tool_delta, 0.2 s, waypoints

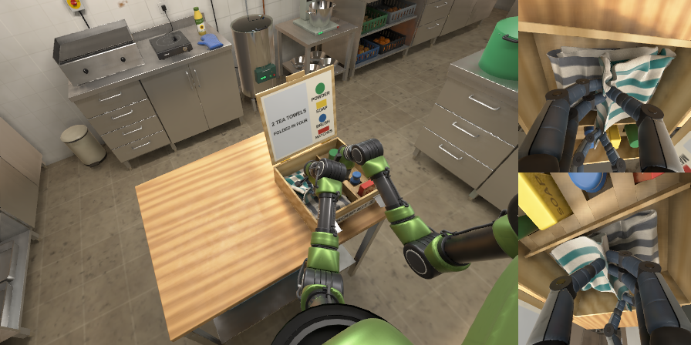R 229 835 655, -21 98 3, 16 6 -99, 0, tips 0 -7 145, 12 9 146, -12 9 147. L 124 834 600, 0 99 14, -46 -13 88, 0, tips 0 11 144, 12 -10 145, -12 -4 147. Base. Camera 952, -8 76 64, 99 11 0

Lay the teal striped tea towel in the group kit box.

R513524516497501502500t500515492i500489495m500484493 L503473517503500499499t500487494i500506497m500513494 B500500500
